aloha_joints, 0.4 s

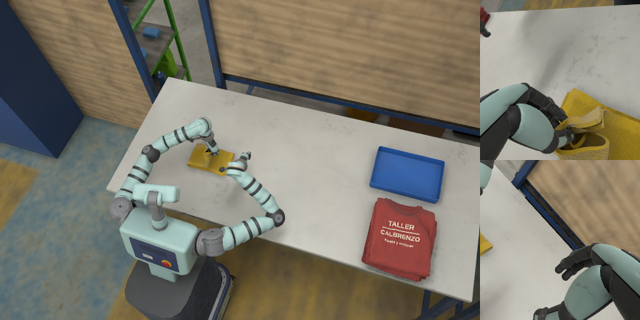R joints 69 61 -18 123 100 -129 100, 539 -220 1031, 17 0 -99, 99 1 17, 52, tips 13 7 104, 18 71 105, 3 72 105. L joints 107 25 -62 55 139 -115 -17, 581 -9 970, 12 33 -94, 32 88 35, 3, tips 12 -32 104, 17 -48 104, 3 -48 104. Torso joints 156. Base. Camera -404 -733 2877, 44 25 -86, 35 -93 -9
[1.869, 0.444, -1.075, 0.968, 2.421, -1.999, -0.302, 0.04, 0.012, -0.032, 0.104, 0.017, -0.048, 0.104, 0.003, -0.048, 0.104, 1.204, 1.061, -0.316, 2.150, 1.745, -2.256, 1.737, 0.64, 0.013, 0.007, 0.104, 0.018, 0.071, 0.105, 0.003, 0.072, 0.105, 0.156, 0.000, 0.000, 0.000]

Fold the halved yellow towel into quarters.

[1.869, 0.293, -1.213, 0.881, 2.251, -1.829, -0.164, 0.00, 0.015, -0.046, 0.098, 0.017, -0.040, 0.102, 0.003, -0.046, 0.103, 1.206, 1.063, -0.315, 2.150, 1.748, -2.257, 1.738, 0.65, 0.013, 0.007, 0.104, 0.018, 0.071, 0.105, 0.003, 0.072, 0.105, 0.155, 0.000, 0.000, 0.000]
